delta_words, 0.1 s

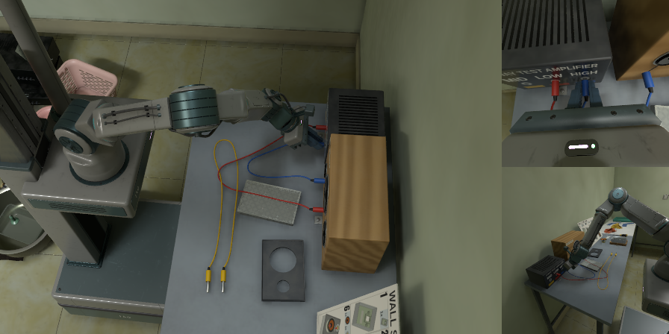R 156 1398 890, 67 74 -7, -10 -1 -99, 13. Camera 2252, -2 86 50, 100 3 0

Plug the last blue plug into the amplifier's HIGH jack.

R right 13 up 1 near 2 tipright 1 close 13
